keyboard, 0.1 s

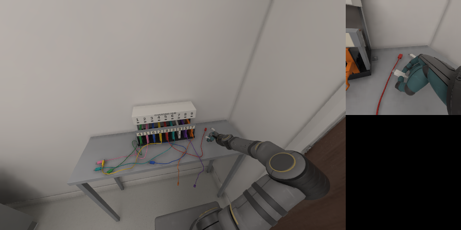R 245 610 557, -52 80 31, 52 0 85, 3, tips 15 27 90, 15 48 91, 5 37 53. Base. Camera 1504, 0 59 81, 100 0 0

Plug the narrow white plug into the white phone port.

> a2 r2 s1 k1 e1 j1 x3
